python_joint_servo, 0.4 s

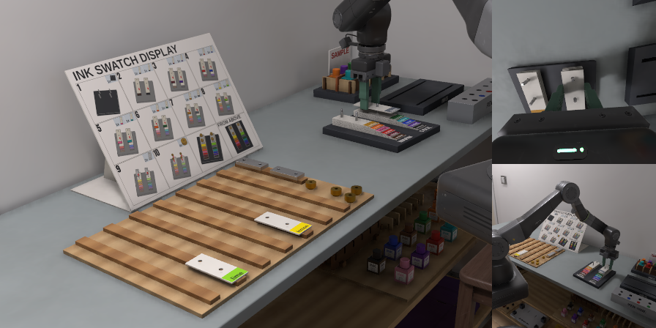R joints 7 64 59 0 57 -24, 691 -140 56, 0 0 -100, 29 -96 0, 39. Torso joints 467. Base. Camera -626 911 566, 82 -43 -37, -48 -88 -4
arm.servo_j([0.118, 1.121, 1.023, 0.000, 0.994, -0.416])
arm.gripper.move(0.039)
torso.move(0.467)
base.move(0.000, 0.000, 0.000)

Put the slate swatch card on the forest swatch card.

arm.servo_j([0.121, 1.126, 1.026, 0.001, 0.986, -0.419])
arm.gripper.move(0.001)
